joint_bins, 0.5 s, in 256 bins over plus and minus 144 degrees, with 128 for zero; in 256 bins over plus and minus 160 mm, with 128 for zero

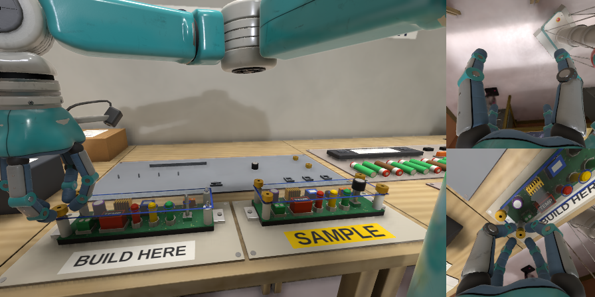R joints 84 34 -73 94 87 -88 -67, 450 -69 914, 1 0 -100, -81 59 0, 25, tips 0 -19 123, 19 0 123, 0 19 123, -19 0 123. L joints 87 103 -51 119 -59 108 -46, 311 398 1147, 0 0 -100, 0 -100 0, 126, tips 0 73 123, 73 0 123, 0 -73 123, -73 0 123. Torso joints 419. Base. Head -46 17. Camera 142 -67 1057, 67 -69 -29, -72 -70 0

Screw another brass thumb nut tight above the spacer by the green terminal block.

129 128 127 128 128 129 71 37 128 132 128 125 128 128 128 126 128 130 128 128 128 128 128 128 128 128 128 255 128 128 128 128 128 128 128 128 128 128 128 128 128 128 128 128 128 128
